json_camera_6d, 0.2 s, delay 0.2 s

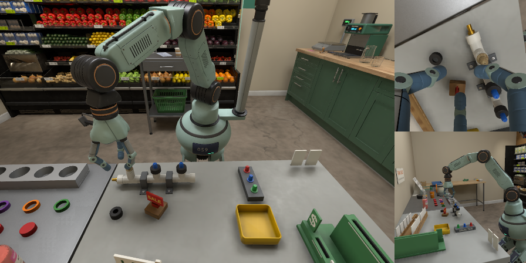R -228 88 537, -1 86 51, 78 -31 54, 44, tips 0 -30 146, 26 15 146, -26 15 146. Base. Camera 499, 1 -85 -52
{"arm": {"position": [-0.228, 0.088, 0.537], "rotation": [-0.621, -0.406, 0.670, 0.783, -0.306, 0.541], "gripper": 0.044, "thumb": [0.000, -0.030, 0.146], "index": [0.026, 0.015, 0.146], "middle": [-0.026, 0.015, 0.146]}, "base": [0.000, 0.000, 0.000]}

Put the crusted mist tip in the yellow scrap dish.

{"arm": {"position": [-0.222, 0.077, 0.581], "rotation": [-0.615, -0.410, 0.674, 0.789, -0.309, 0.531], "gripper": 0.044, "thumb": [0.000, -0.030, 0.146], "index": [0.026, 0.015, 0.147], "middle": [-0.027, 0.016, 0.146]}, "base": [0.000, 0.000, 0.000]}
